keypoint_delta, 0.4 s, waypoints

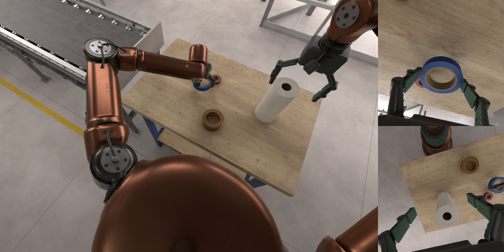R 361 486 369, 0 100 0, -86 0 51, 138. L 76 759 641, 14 94 31, -90 0 43, 111. Camera 817, 0 90 43, 100 0 0

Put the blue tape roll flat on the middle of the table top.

R500500500 L583510444539500505489500479
